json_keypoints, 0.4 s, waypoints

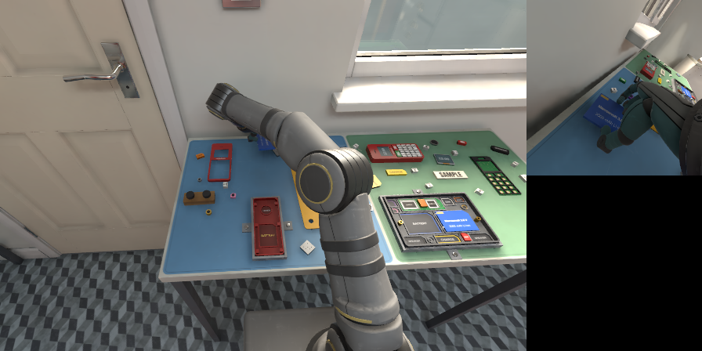R 594 116 839, 29 3 -96, 10 -99 0, 31, tips 13 10 92, 13 69 92, 6 38 53. Base. Head -3 48. Camera 19 156 1326, 67 -4 -74, -5 -100 0
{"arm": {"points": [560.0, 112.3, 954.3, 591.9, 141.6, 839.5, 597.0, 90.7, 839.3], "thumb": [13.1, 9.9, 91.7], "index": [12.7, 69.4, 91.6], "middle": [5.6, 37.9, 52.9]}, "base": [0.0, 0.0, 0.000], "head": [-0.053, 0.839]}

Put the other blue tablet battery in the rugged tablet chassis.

{"arm": {"points": [546.9, -30.4, 964.0, 564.9, 4.7, 849.3, 585.5, -24.6, 849.1], "thumb": [12.6, 15.9, 90.6], "index": [13.7, 61.5, 89.6], "middle": [5.7, 38.0, 52.7]}, "head": [-0.056, 0.839]}
